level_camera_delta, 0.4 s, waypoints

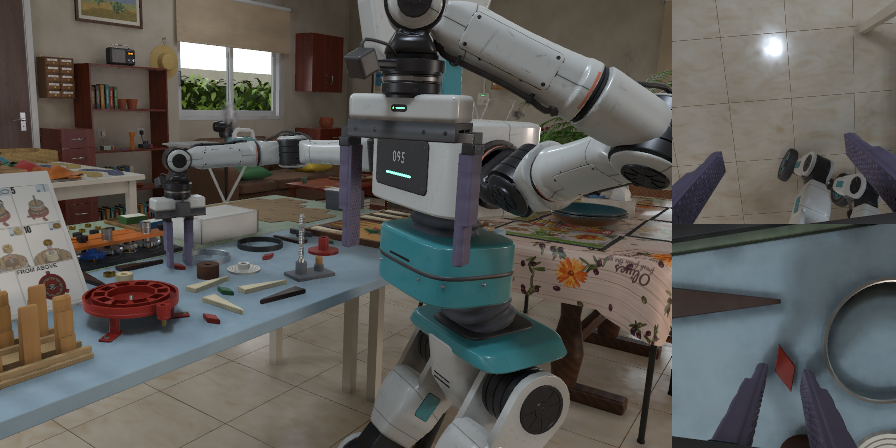R -387 406 1483, 0 100 0, 81 0 58, 36. L 80 155 665, 0 100 0, -83 0 56, 128. Base. Camera 427, 1 20 98, 100 -3 0

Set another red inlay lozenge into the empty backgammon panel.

R500502500500499500476 L500500500500501500500 B499500500
